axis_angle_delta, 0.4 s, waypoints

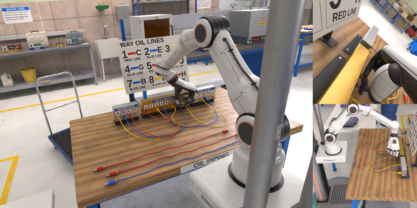R 661 -136 45, -5 0 -100, -8 -100 0, 0, tips 24 56 155, 27 75 157, 9 64 89, -14 61 79, -31 59 72. Base. Camera -306 532 590, 82 -41 -41, -47 -88 -6

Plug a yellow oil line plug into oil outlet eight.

position: 1.0 -0.1 0.1; rotation: -0.10 -0.67 0.74 0.3; thumb: 0.2 0.9 -0.5; index: 0.2 -0.8 -0.4; middle: 0.0 0.0 0.0; ring: 0.0 0.0 0.0; little: 0.1 0.0 0.1
base: 0.0 0.0 0.0
